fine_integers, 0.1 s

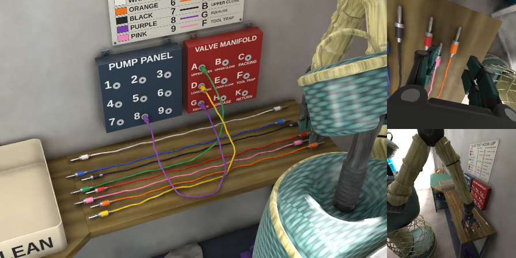R 569 -447 874, -1 -5 -100, -99 15 1, 55. Base. Camera -369 601 2007, 65 -40 -64, -52 -86 1
56944,-44739,87406,20152,-23556,397,5550,0,0,0

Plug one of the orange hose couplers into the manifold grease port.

56845,-44721,86025,20198,-23532,453,5551,-1,0,-1
